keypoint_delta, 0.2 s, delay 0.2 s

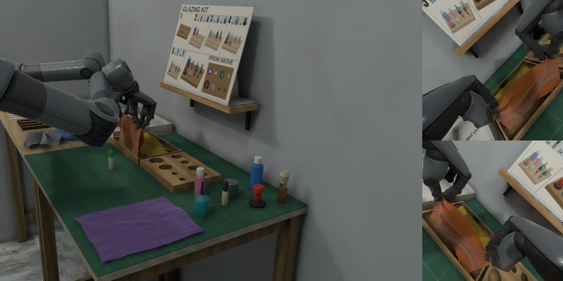R -228 395 1333, -1 100 0, 69 1 72, 0, tips 17 33 123, 24 48 124, 6 44 123, -14 43 56. L -324 399 1481, -1 100 0, -93 -1 -38, 0, tips 16 -36 124, 24 -52 125, 6 -51 126, -14 -43 56. Base. Camera 531, 1 32 95, 100 -5 0

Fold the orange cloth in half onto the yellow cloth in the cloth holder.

R517516511502501503501500503t505540480i498479489m500485490r500500500 L517517512502499500502499500t506459478i498521489m500522486r500500500
